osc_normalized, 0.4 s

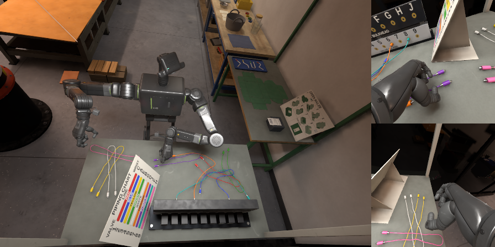R 369 -367 1169, 17 31 -94, 87 -50 -1, 25, tips 16 19 106, 16 74 108, 6 44 74, -10 40 66, -21 39 60. L 331 13 893, 6 -36 -93, -98 -17 0, 14, tips 17 -26 106, 17 -68 107, 6 -44 74, -10 -40 66, -21 -39 60. Base. Camera 821 5 2057, -56 14 -81, 3 99 15

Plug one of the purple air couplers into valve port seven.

[-0.001, 0.002, 0.001, 0.000, 0.000, 0.000, 0.48, 0.000, 0.000, 0.000, 0.000, 0.000, 0.000, 0.000, 0.000, 0.000, 0.000, 0.000, 0.000, 0.000, 0.000, 0.000, 0.011, -0.061, -0.047, 0.000, 0.000, 0.000, 0.70, 0.000, 0.000, 0.000, 0.000, 0.000, 0.000, 0.000, 0.000, 0.000, 0.000, 0.000, 0.000, 0.000, 0.000, 0.000, 0.000, 0.000, 0.000]
